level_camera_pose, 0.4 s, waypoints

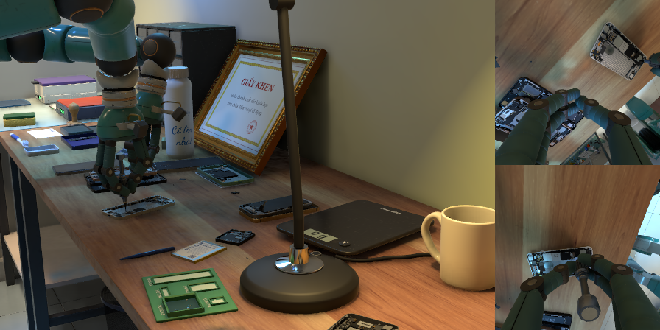R -227 336 1186, 0 100 0, -77 0 -64, 3, tips 0 -9 145, 12 9 146, -12 13 145. L -231 335 1341, -20 95 -23, -33 -29 -90, 0, tips 0 6 145, 12 -4 146, -12 -3 146. Base. Camera 391, -1 25 97, 100 2 0
R443584547500600500423500436003t500500500i500500500m500500500 L442584585480595477467471410000t500500500i500500500m500500500 B500500500

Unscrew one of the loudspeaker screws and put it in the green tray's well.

R443584547501600500470500405000t500520490i500490496m500478490 Lt500498499i500502499m500502500
